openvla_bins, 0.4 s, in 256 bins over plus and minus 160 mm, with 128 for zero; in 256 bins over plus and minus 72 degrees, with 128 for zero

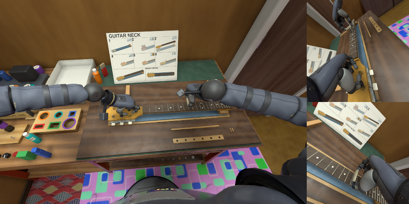R 173 -6 651, -1 59 81, -8 -81 59, 24, tips 15 19 124, 15 71 125, 6 45 62, -10 43 56, -22 42 51. L -119 61 664, 1 58 81, -95 27 -18, 9, tips 18 -30 107, 18 -64 108, 7 -44 74, -10 -39 65, -22 -39 58. Base. Head -9 54. Camera 1493, 0 -59 -81

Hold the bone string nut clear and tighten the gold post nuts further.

128 128 128 128 128 128 25 128 128 128 128 128 128 128 128 128 128 128 128 128 128 128 129 129 127 128 162 173 24 128 128 128 128 128 128 128 128 128 128 127 128 128 128 128 128 128 128 128 128
